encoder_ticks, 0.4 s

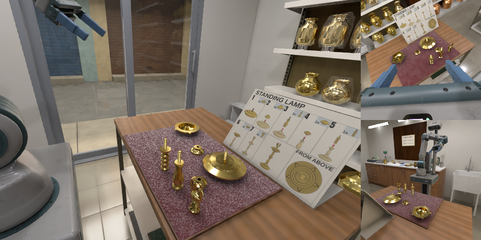R joints -12 -18 54 119 -38 76 -71, 279 233 456, 70 -35 -62, -52 -85 -10, 110. Torso joints 547. Camera 197 -387 447, 49 77 -40, 85 -52 6
1913,1839,2660,3404,1614,2918,1241,110,547

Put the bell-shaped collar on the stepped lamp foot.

1917,1852,2633,3417,1623,2882,1244,78,547
